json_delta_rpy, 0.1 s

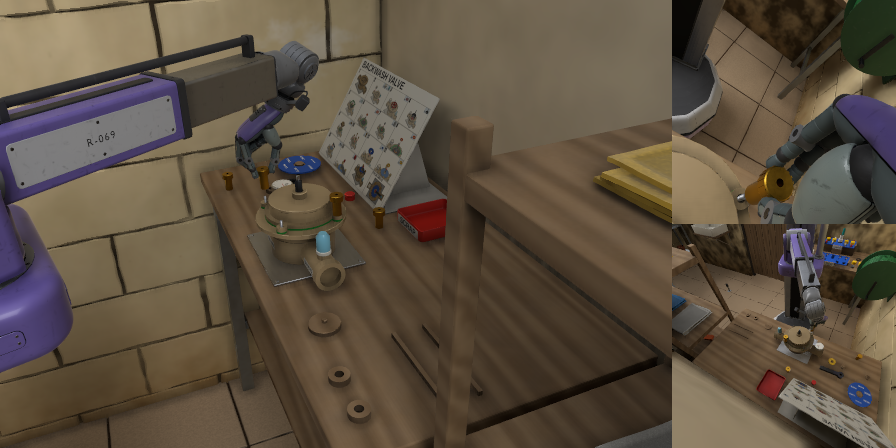R 599 228 181, 8 -2 -100, -93 35 -8, 19, tips 15 29 122, 24 64 123, 5 62 123, -8 29 64, -17 31 56. Base. Camera 89 -831 694, 48 73 -49, 83 -56 -4

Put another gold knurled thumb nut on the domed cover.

{"arm": {"position": {"x": -0.5, "y": -0.1, "z": -6.2}, "rotation": {"roll": -0.3, "pitch": 0.6, "yaw": 0.1}, "grip": 0.05}}
